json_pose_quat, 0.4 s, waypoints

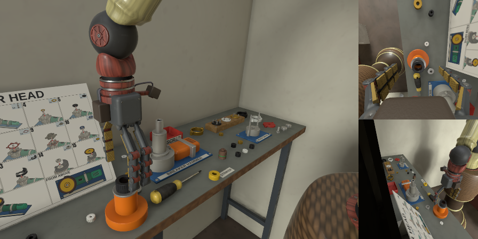R 530 108 127, 0 0 -100, 96 -27 0, 117. Camera 212 401 411, 49 -80 -36, -85 -53 3
{"arm": {"position": [0.530, 0.108, 0.127], "rotation": [0.002, 0.797, 0.604, -0.001], "gripper": 0.117}}

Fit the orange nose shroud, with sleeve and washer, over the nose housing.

{"arm": {"position": [0.530, 0.107, 0.038], "rotation": [0.001, 0.797, 0.604, 0.001]}}
